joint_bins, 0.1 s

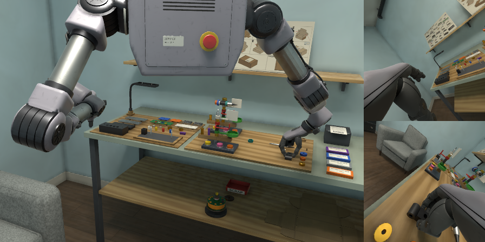R joints 13 43 50 83 -75 -98, 382 -545 811, 0 0 -100, 50 86 1, 19, tips 15 29 124, 22 64 125, 5 63 125, -11 40 61, -27 38 55. L joints -44 21 136 -17 -27 34, 339 310 1030, 50 0 -86, -86 0 -50, 96, tips 15 12 123, 26 -105 124, 5 -106 125, -16 -106 122, -40 -102 103. Torso joints 651. Base. Camera -864 108 1377, 95 -12 -30, -12 -99 2

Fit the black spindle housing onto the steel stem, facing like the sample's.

128 128 129 128 128 128 12 128 128 128 128 128 128 128 128 128 128 128 128 128 128 127 128 128 128 128 128 128 255 128 128 128 128 128 128 128 128 128 128 128 128 128 128 128 128 128 128 128
